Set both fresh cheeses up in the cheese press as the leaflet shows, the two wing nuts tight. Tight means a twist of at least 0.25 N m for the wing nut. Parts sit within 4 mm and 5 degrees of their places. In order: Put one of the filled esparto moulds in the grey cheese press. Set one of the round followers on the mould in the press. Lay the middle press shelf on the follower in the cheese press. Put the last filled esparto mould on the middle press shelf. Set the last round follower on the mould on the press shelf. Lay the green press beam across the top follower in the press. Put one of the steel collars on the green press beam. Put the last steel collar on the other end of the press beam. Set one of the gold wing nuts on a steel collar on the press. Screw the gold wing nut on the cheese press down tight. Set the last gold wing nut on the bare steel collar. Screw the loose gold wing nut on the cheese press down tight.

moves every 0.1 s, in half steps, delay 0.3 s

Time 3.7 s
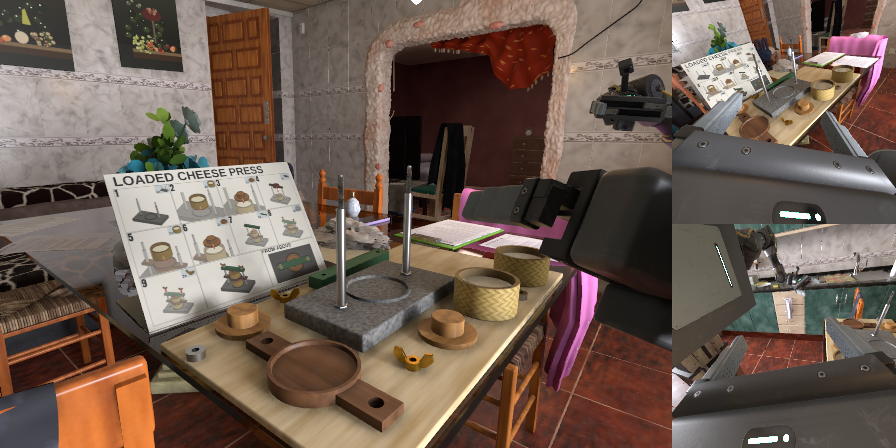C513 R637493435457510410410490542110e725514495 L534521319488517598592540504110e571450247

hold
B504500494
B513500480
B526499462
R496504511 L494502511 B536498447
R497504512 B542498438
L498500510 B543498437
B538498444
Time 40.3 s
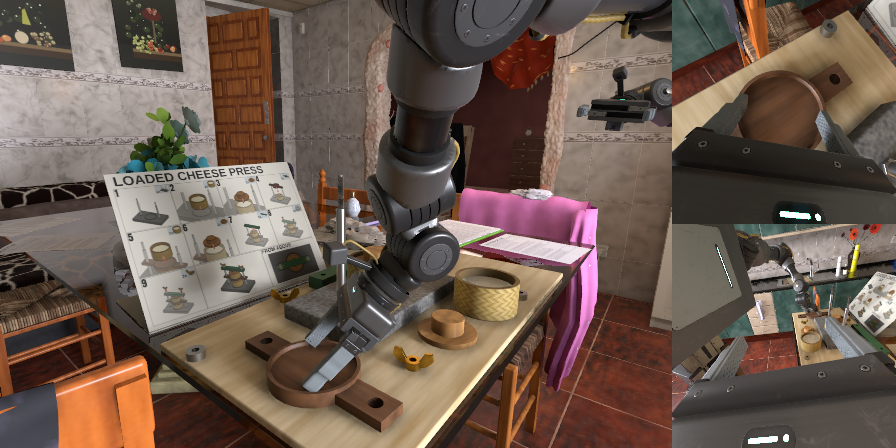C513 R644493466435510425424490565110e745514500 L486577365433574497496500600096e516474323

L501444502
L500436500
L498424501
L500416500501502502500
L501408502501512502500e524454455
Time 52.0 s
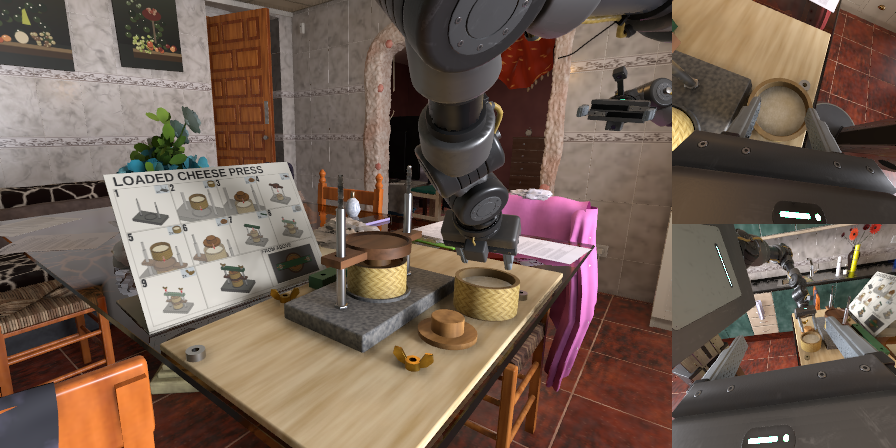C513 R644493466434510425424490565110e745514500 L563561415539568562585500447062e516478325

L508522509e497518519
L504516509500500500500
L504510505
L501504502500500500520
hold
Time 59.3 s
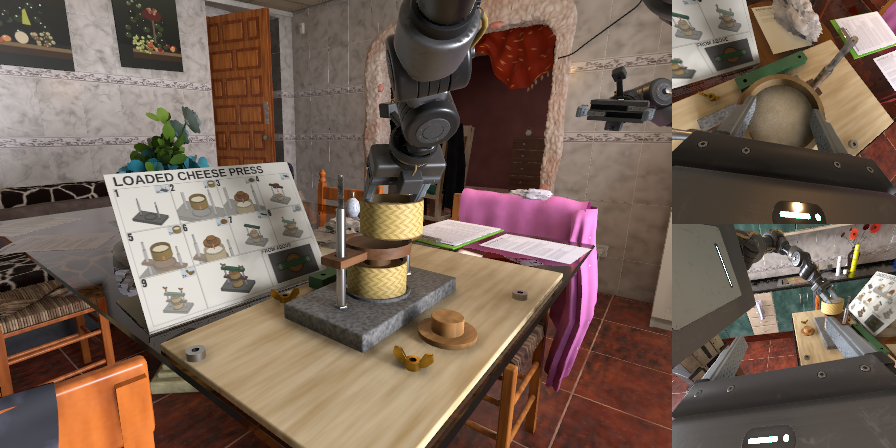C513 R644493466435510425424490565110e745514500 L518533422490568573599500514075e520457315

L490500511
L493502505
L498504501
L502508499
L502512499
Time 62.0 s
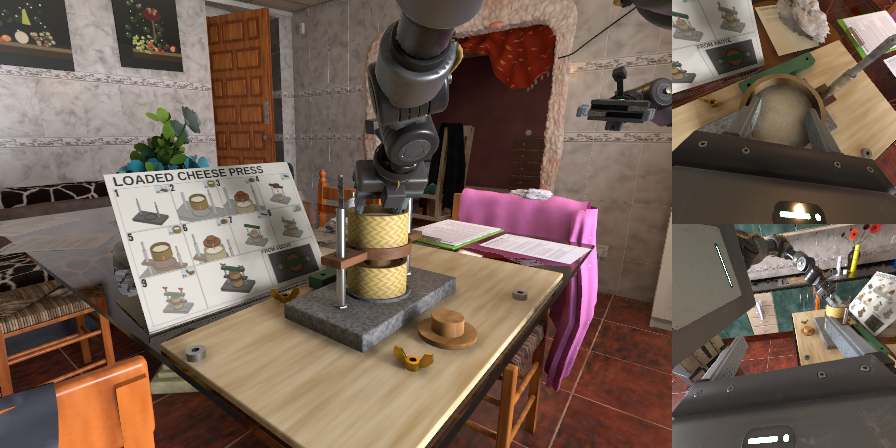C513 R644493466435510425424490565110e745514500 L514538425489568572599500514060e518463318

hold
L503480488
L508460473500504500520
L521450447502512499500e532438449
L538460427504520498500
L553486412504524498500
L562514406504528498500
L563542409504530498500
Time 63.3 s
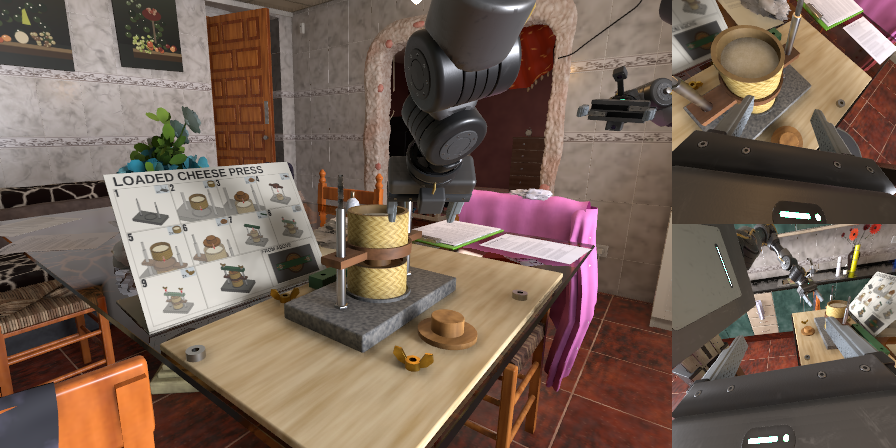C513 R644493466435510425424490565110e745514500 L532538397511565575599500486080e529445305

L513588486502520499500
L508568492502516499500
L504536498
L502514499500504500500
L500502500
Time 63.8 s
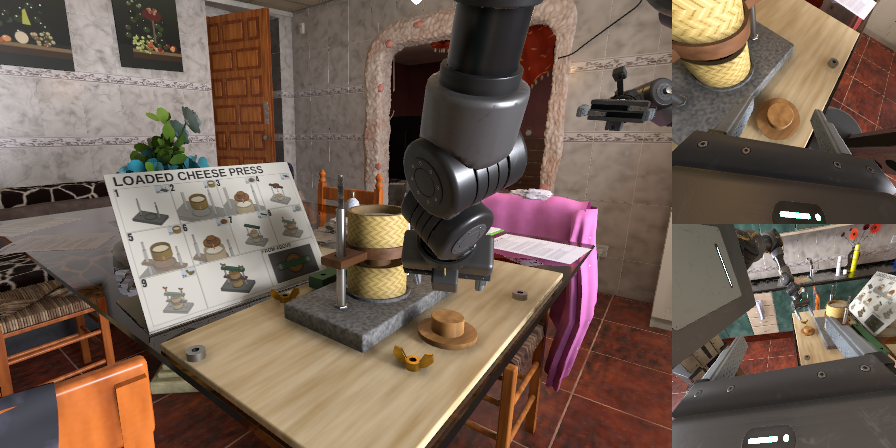C513 R644493466435511425424490565110e745514500 L539562389527563573594500466080e522460312

hold
hold
L504514509
L507530517
L509542520
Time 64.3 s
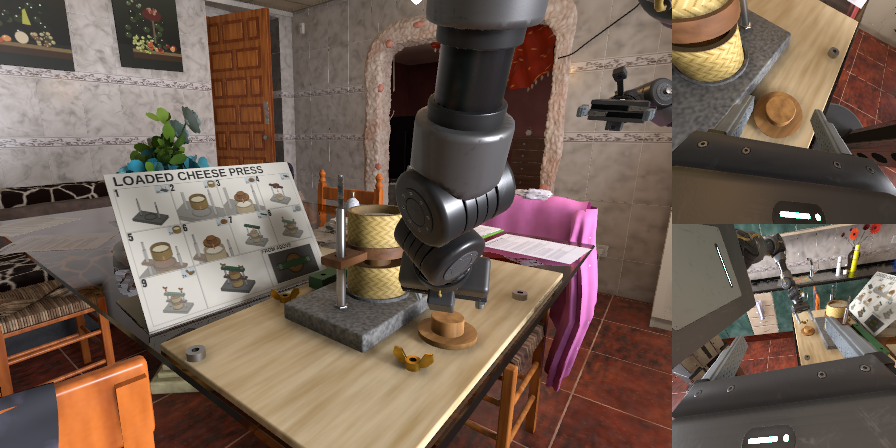C513 R644493466435510425424490565110e745514500 L539565389529563572593500463080e521462313

L507542521
L508536518
L506530515
L505522511
L504516509
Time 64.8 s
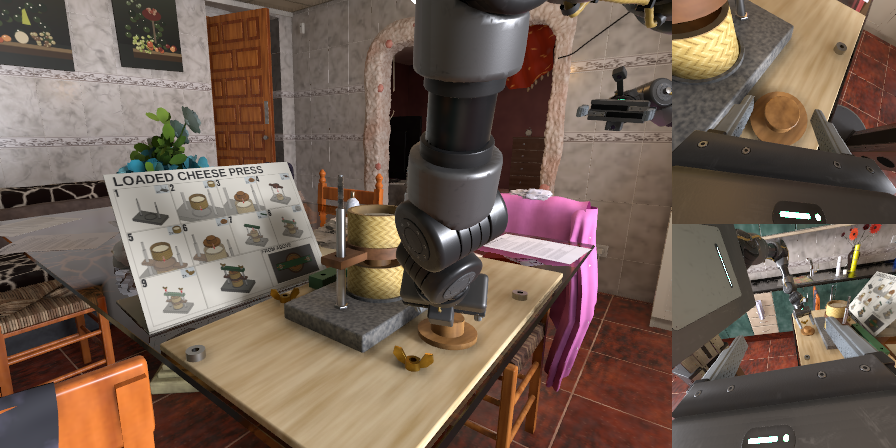C513 R644493466435510425424490565110e745514500 L541573394529563572593500463080e518471318

L502508506
hold
hold
L500500500500500500460
L500500500500500500460
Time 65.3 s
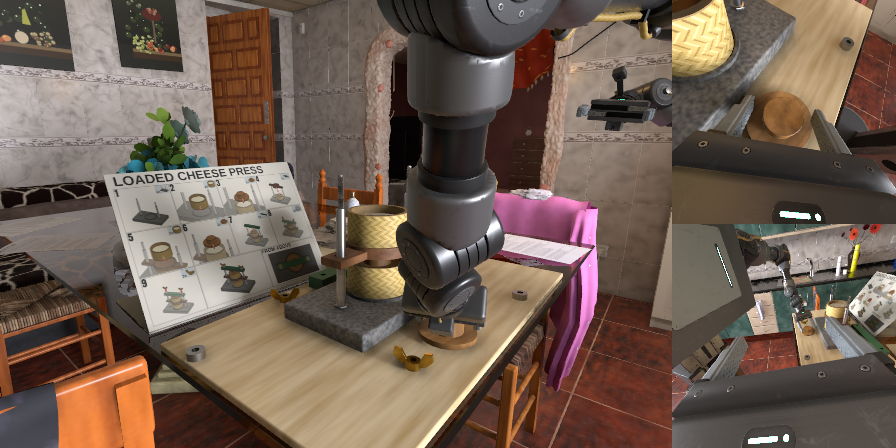C513 R644493466435510425424490565110e745514500 L541577395529563572593500463080e518475320

L500500500500500500460
L500500500500500500460
L500500500500500500460
L500500500500500500490
L500500500500500500490
L500500500500500500490
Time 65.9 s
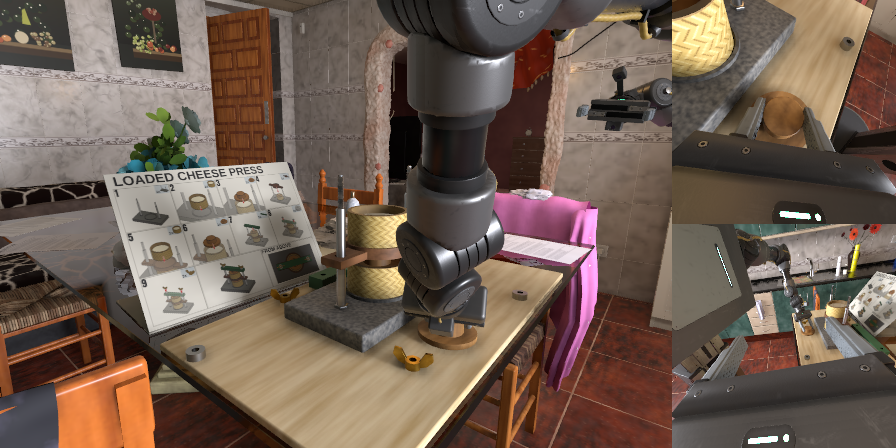C513 R644493466435510425424490565110e745514500 L541577395529563572593500463051e518475320

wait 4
L500492500
L500482500
L501470502
L500464500500498500500
L500454500500494500500
L498446501500490500500
L499436503500486500500
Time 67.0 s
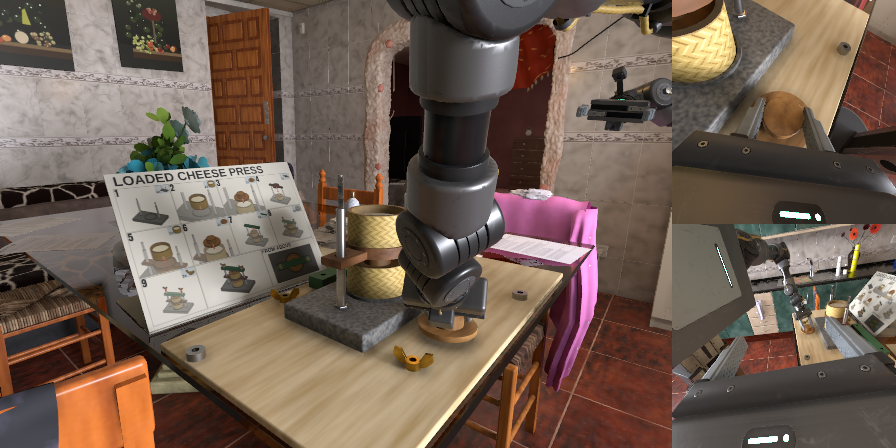C513 R644493466435510425424490565110e745514500 L541572396529563572593500463051e518471318

L497428503500482500500
L498418505500478500500e525442463
L498410510502476499500
L496404515502476499500
L495404518500476500500
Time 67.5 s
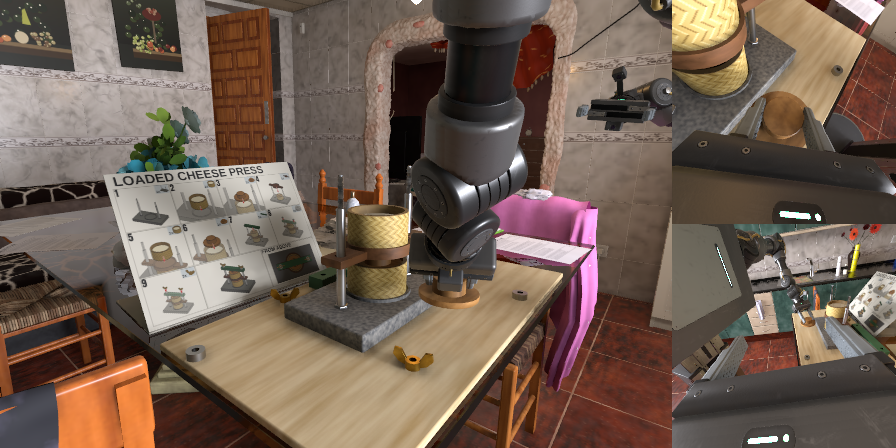C513 R644493466435510425424490565110e745514500 L541556396519564575597500476051e522458311

L495424519500480500500
L497444519500484500500
L495460518502488499500
L495464518500490500500e512494488
L493464518500490500500e520514472
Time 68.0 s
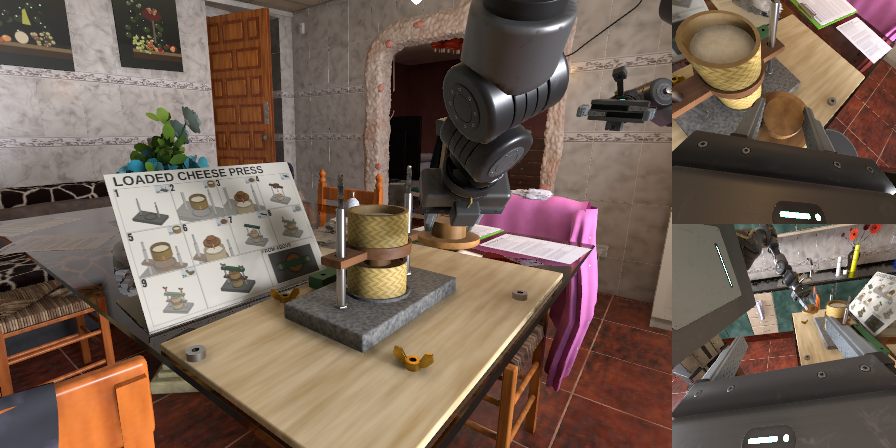C513 R644493466435510425424490565110e745514500 L540536400505563577600500494051e529446304

L479460533501486502500e508514488
L462458549501480502500e485494520
L458468553500480500500e472490541
L458482549500482500500
L471492530
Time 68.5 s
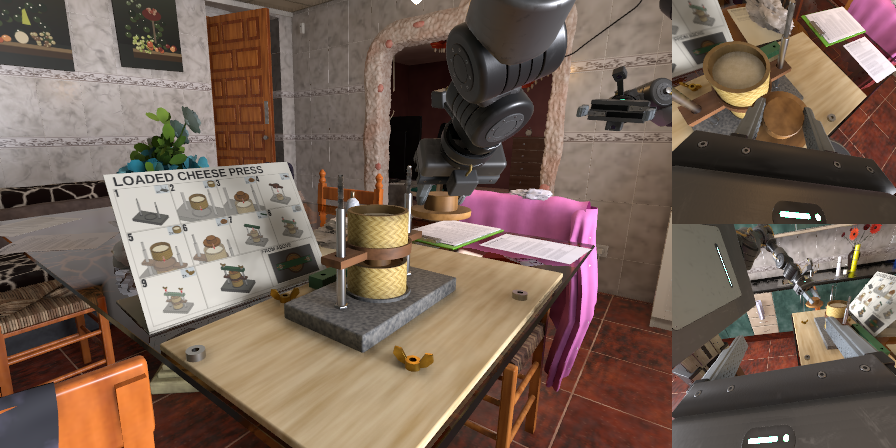C513 R644493466435510425424490565110e745514500 L535527407495563577600500506051e531445303

hold
hold
hold
hold
hold
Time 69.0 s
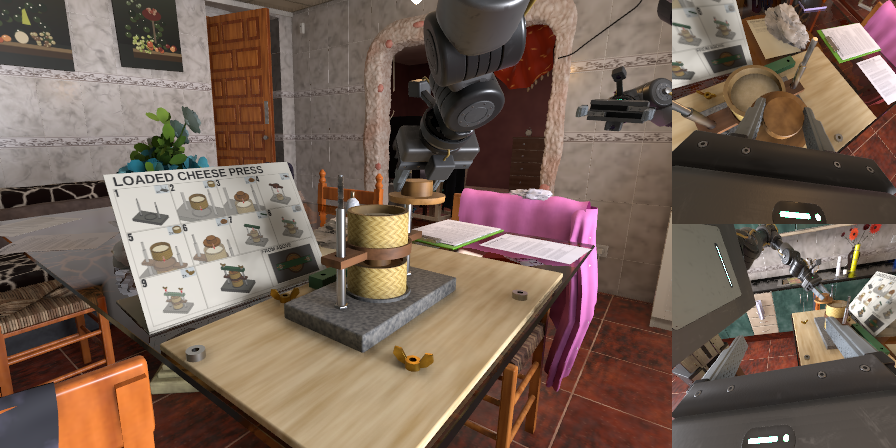C513 R644493466435510425424490565110e745514500 L529524413489563577599500514051e527446307

L488504512
L476506521500498500500
L464508533
L458508540
L458508540
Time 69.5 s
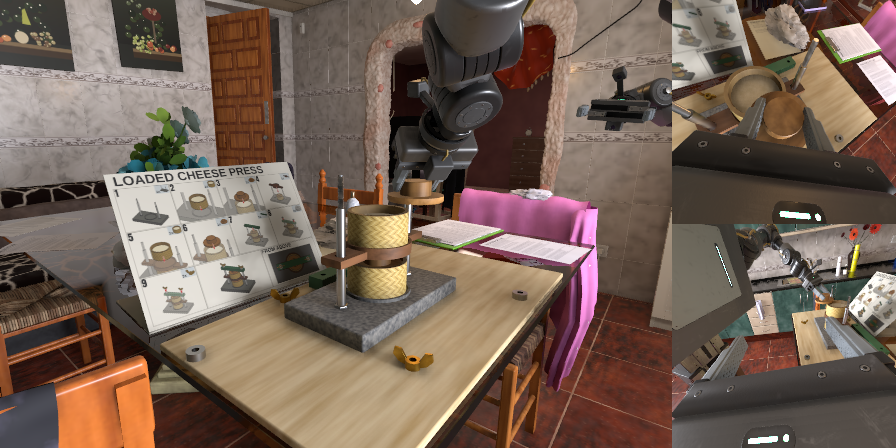C513 R644493466434510425424490565110e745514500 L527525415489563577599500514051e526448308

L463508536
L469506529
L474504525
L481502517
L488502512
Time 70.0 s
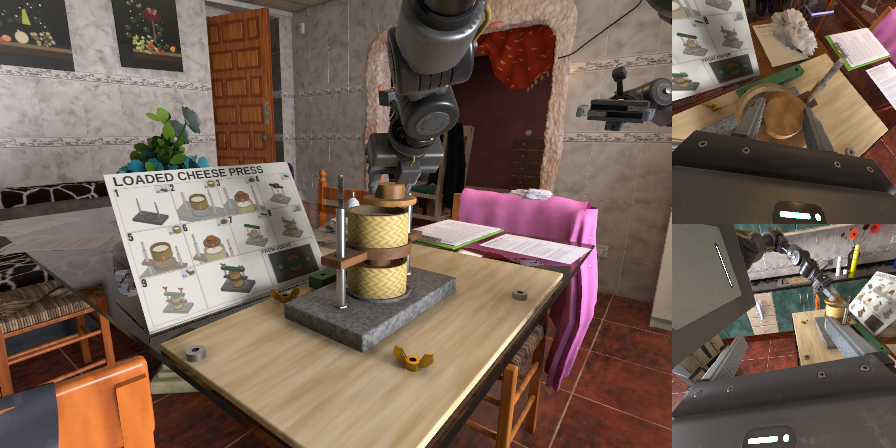C513 R644493466435510425424490565110e745514500 L517527424489563577599500514051e521456314

L493506505
L496510502
L500518500
L502522499
L502526499
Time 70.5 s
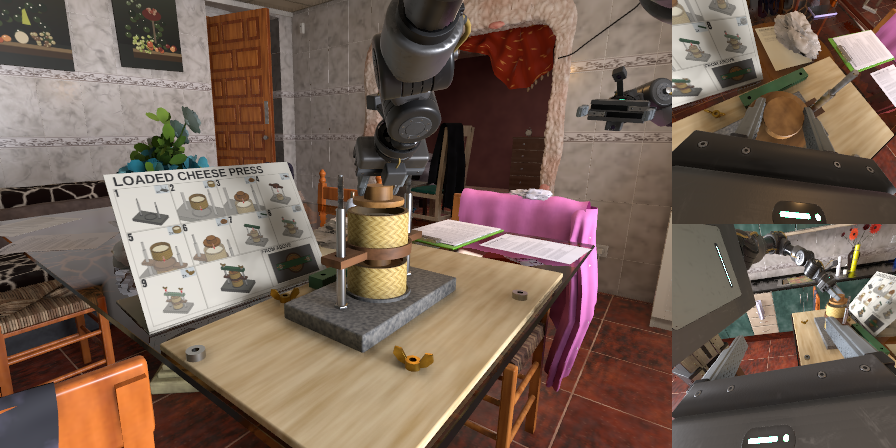C513 R644493466435510425424490565110e745514500 L514529427488563577599500515051e519459316

L500524500
L500520500
L500514500
hold
hold
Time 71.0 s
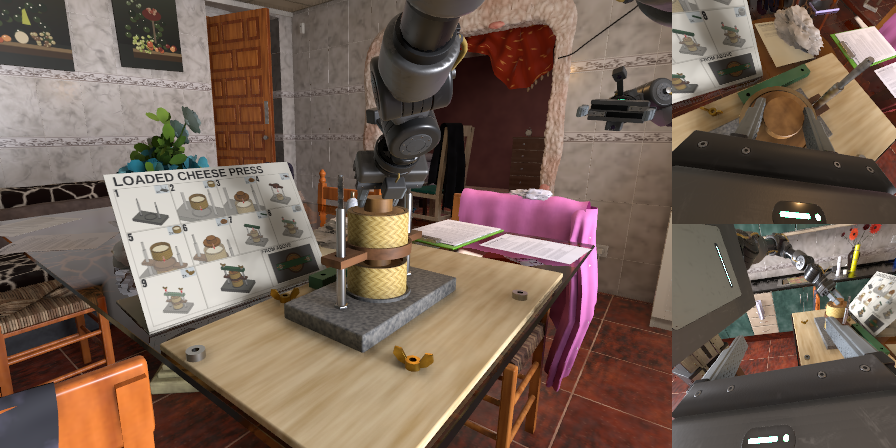C513 R644493466435510425424490565110e745514500 L514534427489563577599500515051e518461317

hold
L500504500500500500511
hold
hold
hold
hold
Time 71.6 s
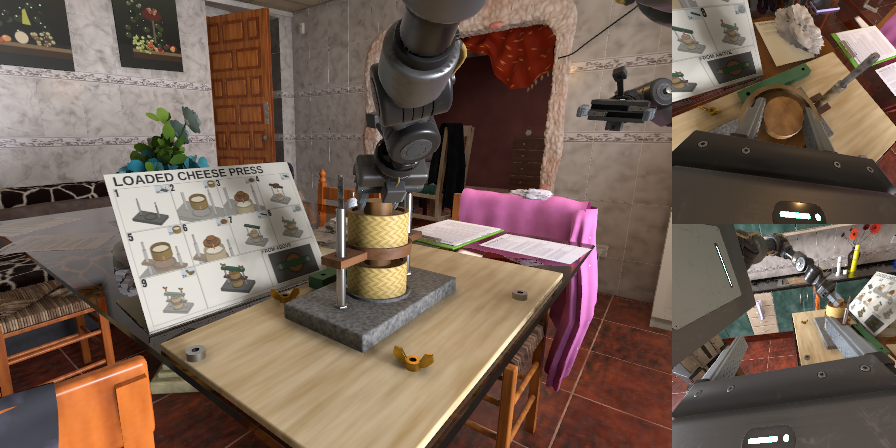C513 R644493466435510425424490565110e745514500 L514535427489563577599500515061e518462318

hold
L500476500
L499456507500502500492
L491448534498512501500
L486460563496522500500
L476484586494530501500
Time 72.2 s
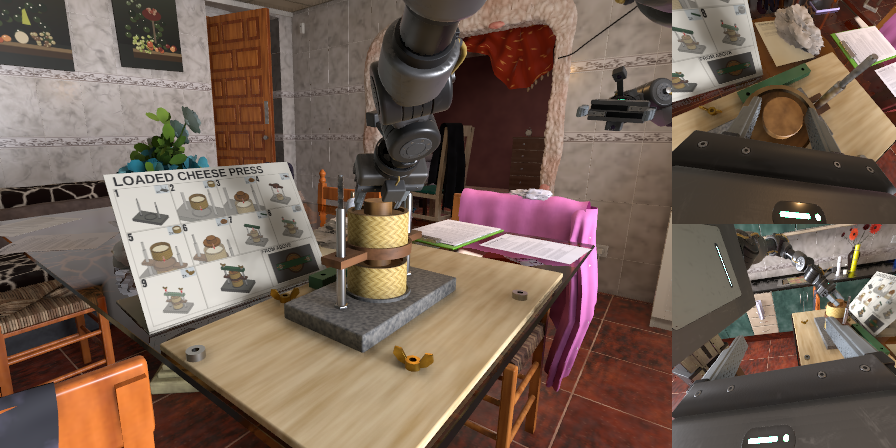C513 R644493466435510425424490565110e745514500 L514531427489563577599500514062e519460317

L472508597494532501500
L473528599494534502500
L476534595494532502500
L476540595493532503500
L477542593493532503500
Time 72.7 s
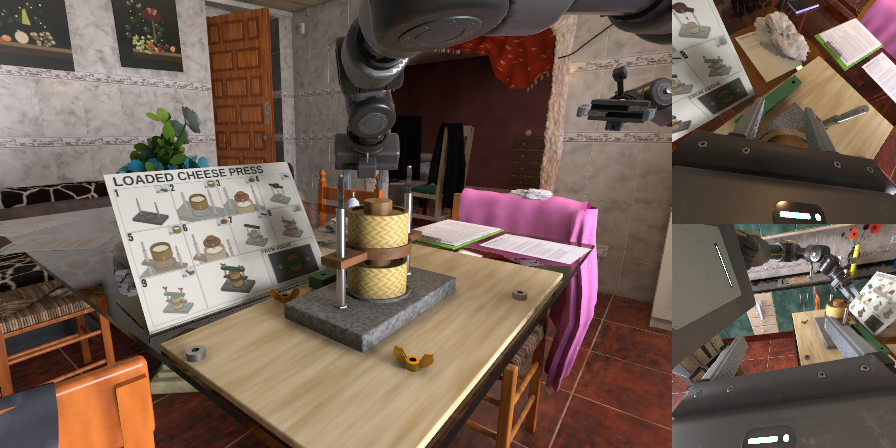C513 R644493466434510425424490565110e745514500 L508529447507566575600501490054e512476334

L477552593493534503500
L479562583493532503500
L487578556493532503500
L499592522494532502500
L512598493494530502500
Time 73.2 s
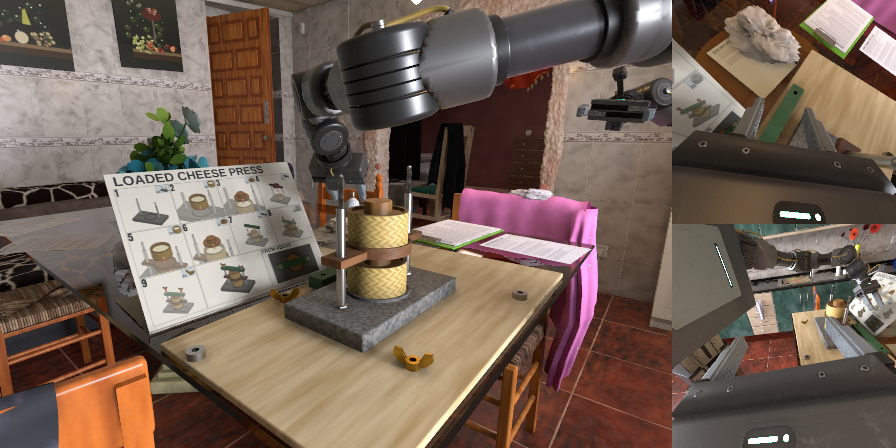C513 R644493466434511425424490565110e745514500 L502541470527570566592501462054e510488368

L521594478495528504500
L522580475495524504500
L516562482494520502500
L509536492
L503514497498504501500
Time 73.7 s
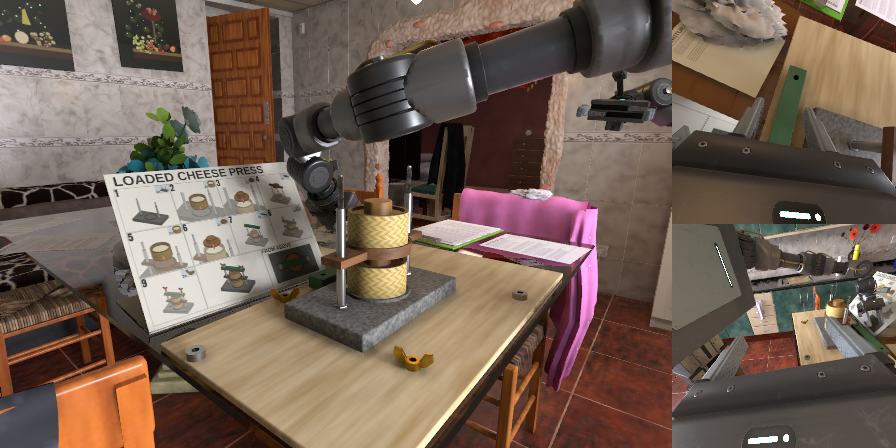C513 R644493466434510425424490565110e745514500 L505563470541573554580500440054e514492386

hold
hold
hold
hold
L507514506
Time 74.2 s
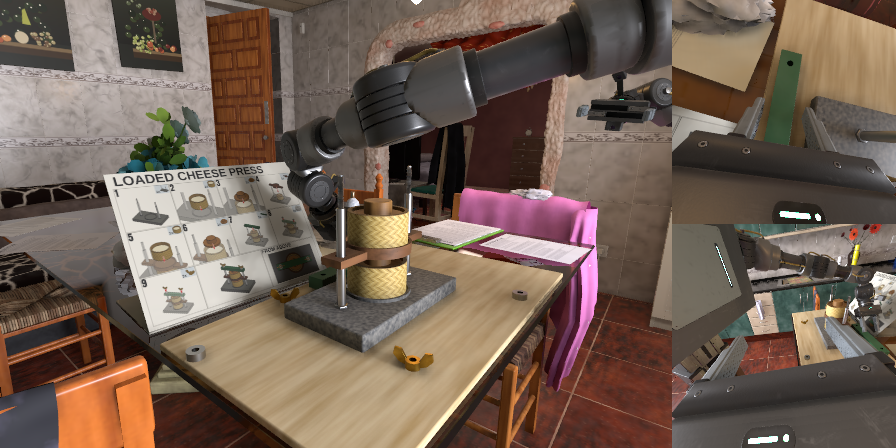C513 R644493466435510425424490565110e745514500 L506568469543574551576500436054e516493390

L514530512
L517542514500498500500
L515542515
L512536512
L512530512e509508511
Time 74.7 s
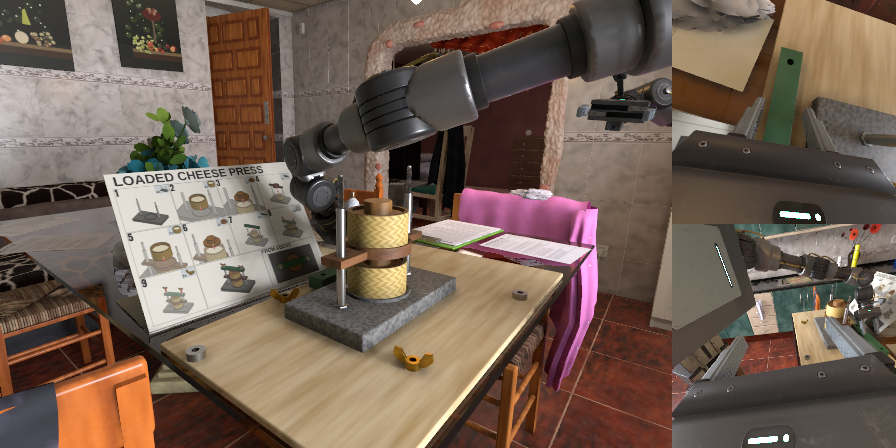C513 R644493466435510425424490565110e745514500 L508573470543574551577500436054e518496392

L506522508
L505516507
L502510504
hold
hold
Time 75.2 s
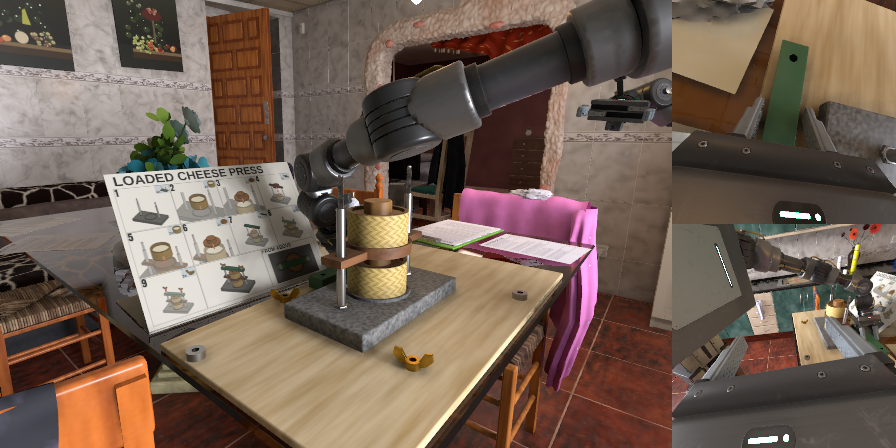C513 R644493466435510425424490565110e745514500 L510579473543574551577500436054e520498395

L502500499501500502460
L500500500500500500460
L500500500500500500460
L500498500502500499460
L500498500500500500490
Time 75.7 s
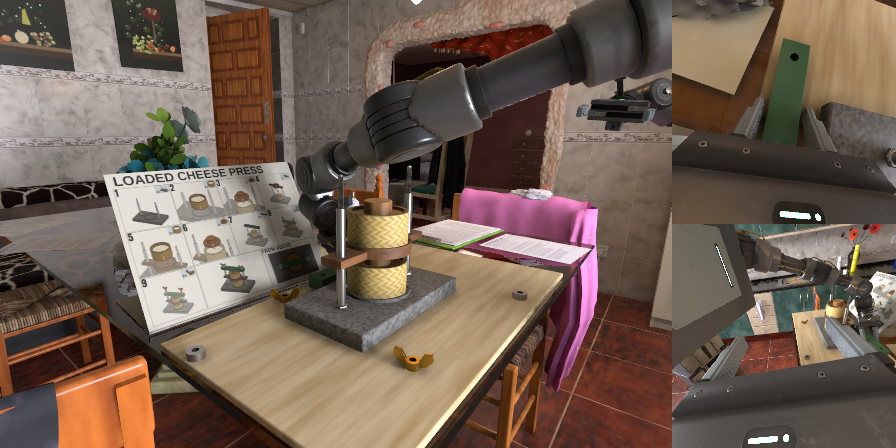C513 R644493466435510425424490565110e745514500 L511580473542575551577500436046e520499395

L500498500500500500490
L500498500500500500490
hold
hold
hold
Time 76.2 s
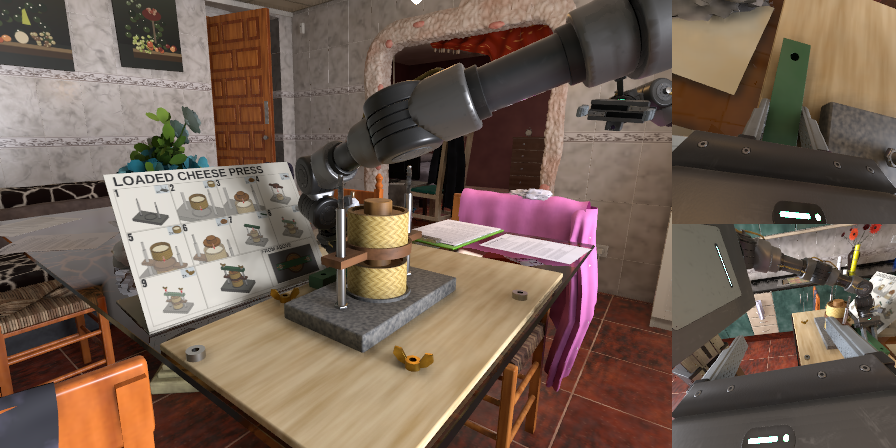C513 R644493466435510425424490565110e745514500 L510580473543574551577500436040e520499396

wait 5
L500488500
L500480500
L499468498
L501460497
L501448497
L501440497
L500432491
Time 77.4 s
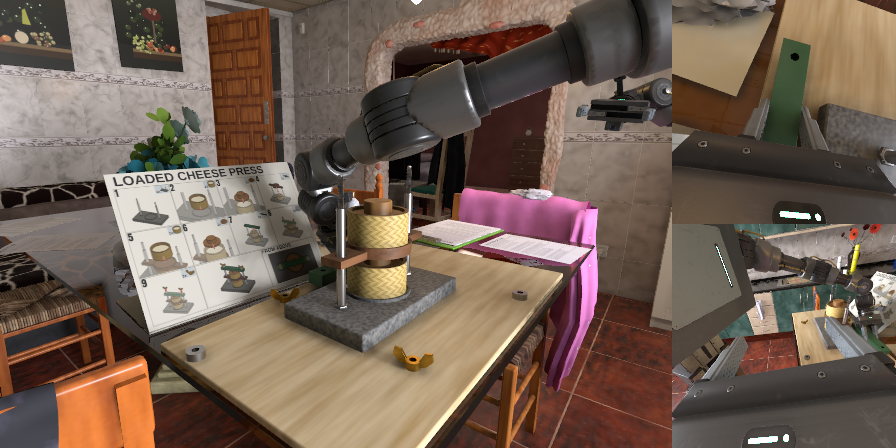C513 R644493466435510425424490565110e745514500 L510576473543574552577500436040e518496392

L501424487
L498414481500502500500
L498406475
L498400464
L498398455500502500500
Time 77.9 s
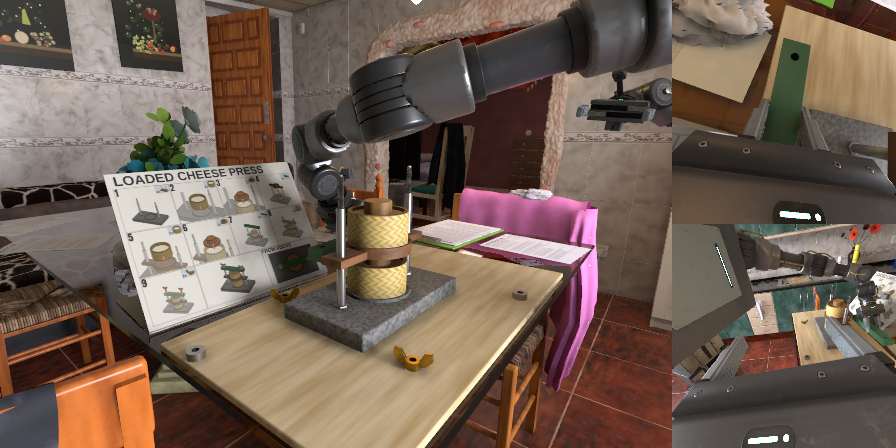C513 R644493466435510425424490565110e745514500 L510560471542574552577500436040e513488384

L499398446500504500500
L497402438
L497406432499504498500
L495410428
L496416430e496456436
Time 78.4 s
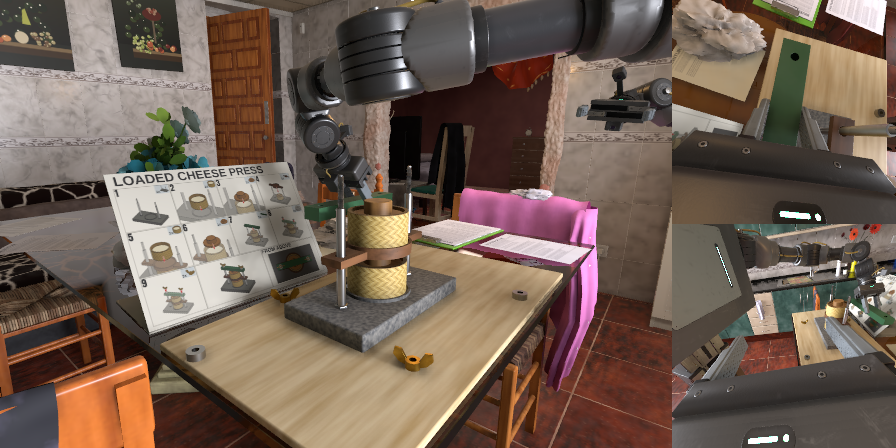C513 R644493466435510425424490565110e745514500 L510536461543575551576501435040e508477369

L497424432e498450435
L500438444499502498500e498458451
L499452457e500472465
L499472477e501482482
Le499490494
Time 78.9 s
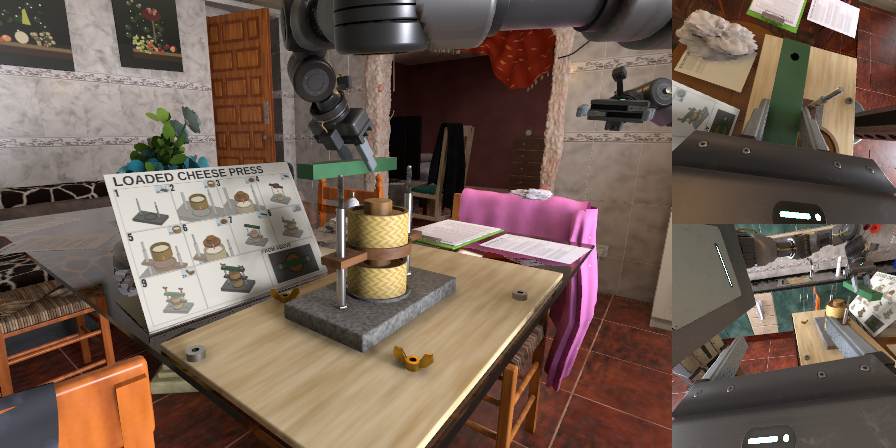C513 R644493466435510425424490565110e745514500 L509516444544575550575500434040e508466353

hold
L500498500
hold
L508498492
L519502483
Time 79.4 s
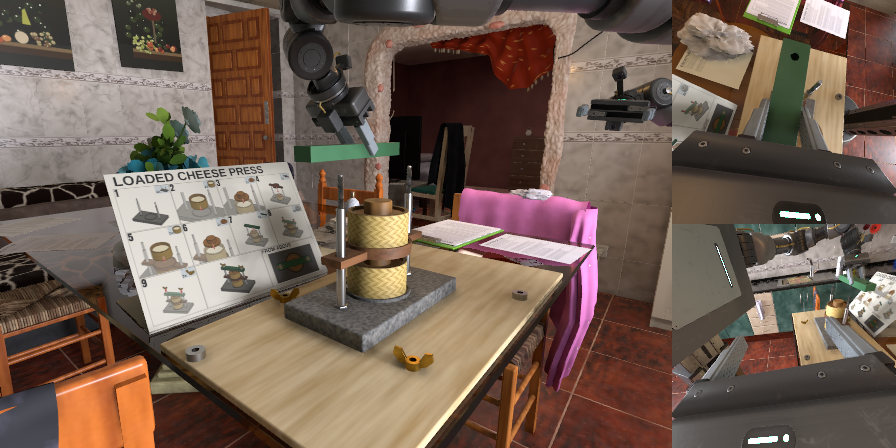C513 R644493466435510425424490565110e745514500 L509511440545574550575499434040e508464351

L527504473
L532504469
L530504469
L527502473501500502500
L523502477
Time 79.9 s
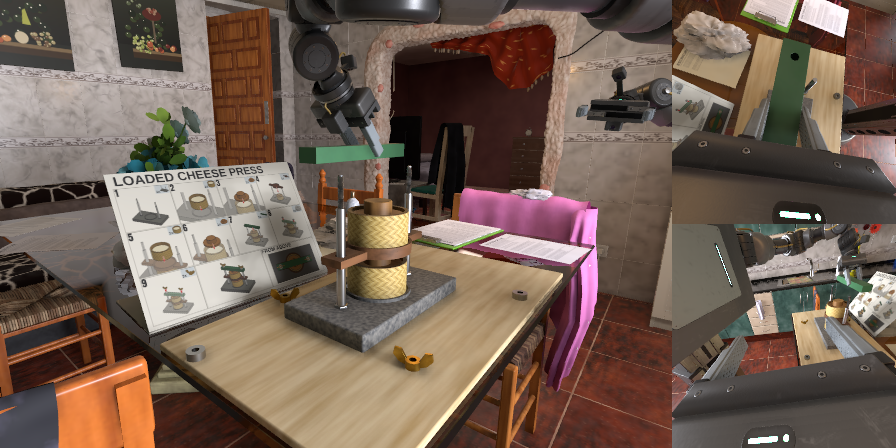C513 R644493466435510425424490565110e745514500 L513512437544575550575500434040e509464344

L518502481
L516502487
L511500491
L508502492
L503504497
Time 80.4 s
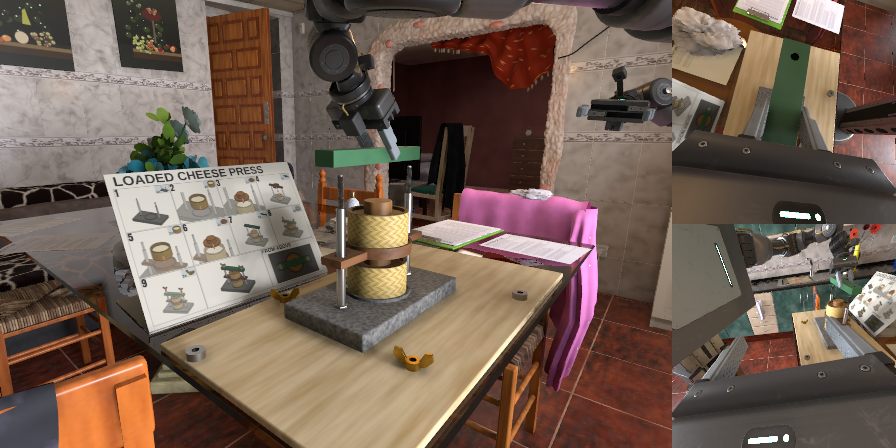C513 R644493466435510425424490565110e745514500 L519513431544575550575501434040e511465337

L501506497
L500508500
L500510500
L500512500
L502510499
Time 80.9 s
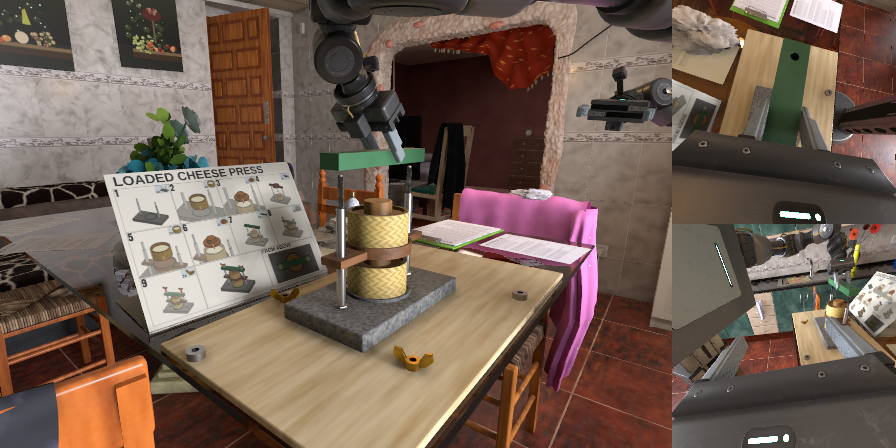C513 R644493466435510425424490565110e745514500 L520514430544575550575500434040e511465336

L502510499
L500508500
hold
L500500500
hold
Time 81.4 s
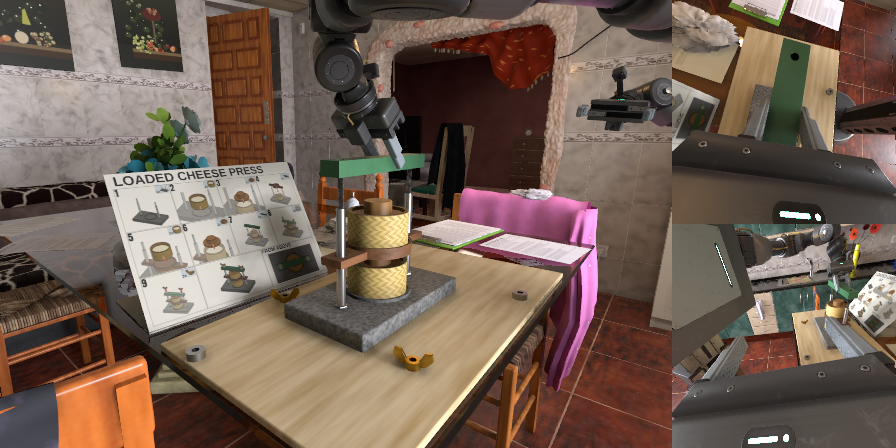C513 R644493466435510425424490565110e745514500 L520517430544575550575500434040e511466336

hold
L499510498
L499524498
L500536500
L502540499
L502536499
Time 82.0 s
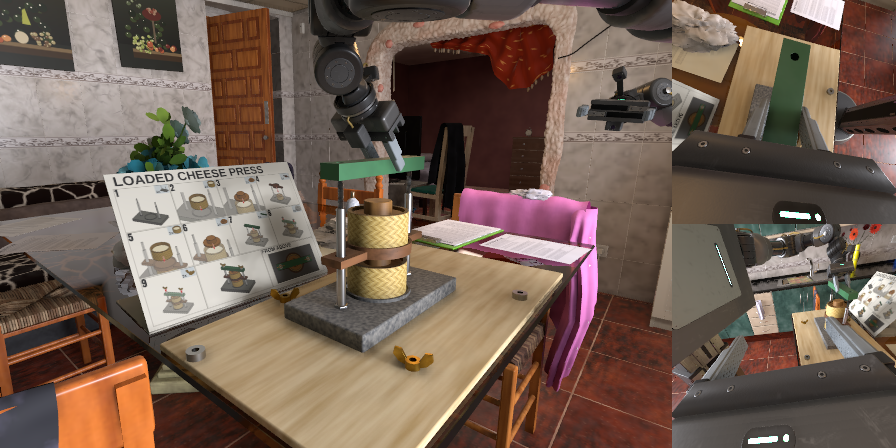C513 R644493466435510425424490565110e745514500 L520519430544575550575500434040e511466336

L499530498
L499522498
L500516500
L500508500
L500502500
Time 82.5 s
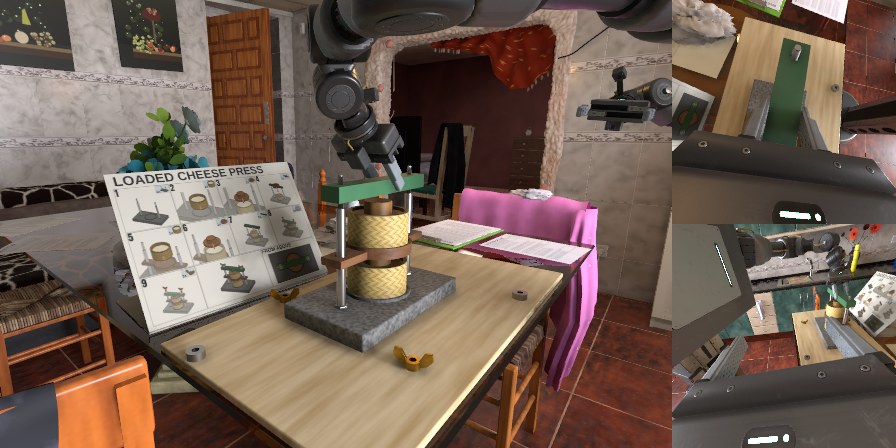C513 R644493466435510425424490565110e745514500 L520527430544575550575500434040e511468336

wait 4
L502500499
hold
hold
L500502500500500500518
hold
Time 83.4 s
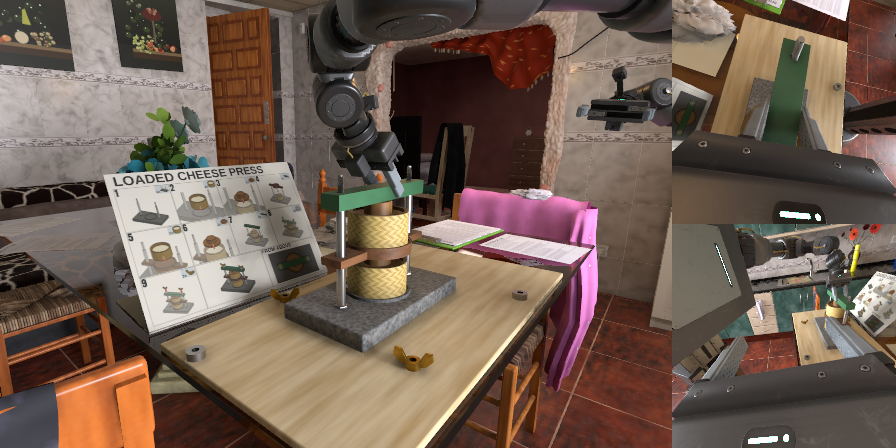C513 R644493466435510425424490565110e745514500 L520529430544574550575501434040e511468336

hold
hold
hold
hold
L502476499
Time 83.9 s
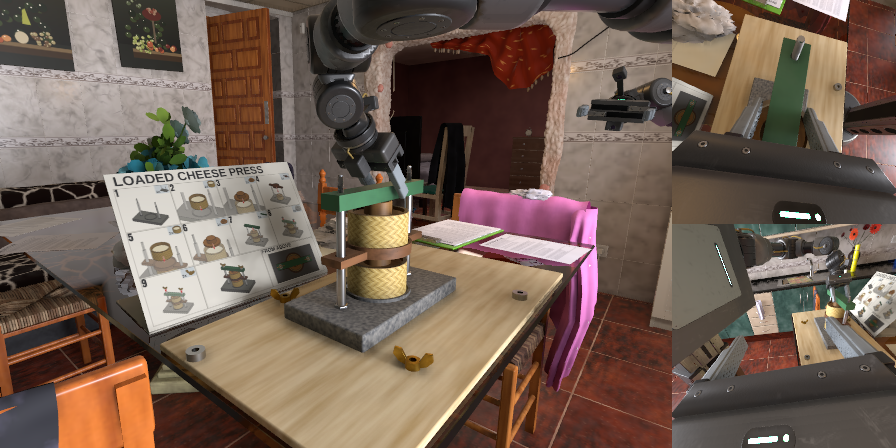C513 R644493466435510425424490565110e745514500 L520530430544574550575501434058e511469336

L508454499500500500488
L530438494502498499500
L558440488503496497500
L585456481503496497500
L602476478505494496500
L607506475505494496500
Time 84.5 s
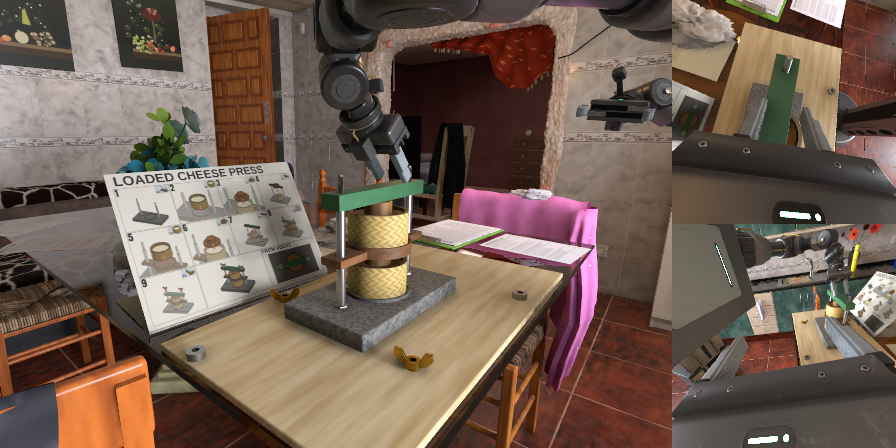C513 R644493466435510425424490565110e745514500 L526519429544574552576501435046e512466332

L606526478505494496500
L600548479505496496500
L590564481505496496500
L582578482504494494500
L575586483504494494500
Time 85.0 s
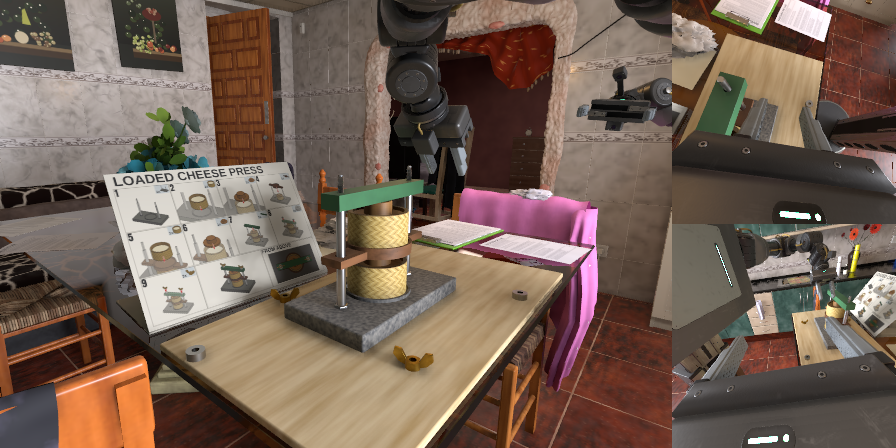C513 R644493466435510425424490565110e745514500 L551521424543571556579501439046e516465323

L570590485505494496500
L564594487506494498500
L563598490505494496500
L560598493505494496500
L555598500503494497500e495574554
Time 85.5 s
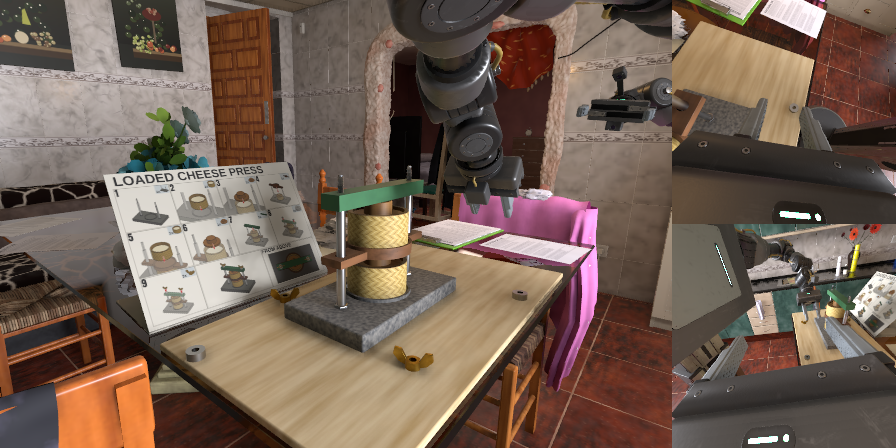C513 R644493466435510425424490565110e745514500 L570542421542567561582500443046e515472326

L547592508504494498500e498576555
L536576513
L527560512502496499500
L513534510502498499500
hold
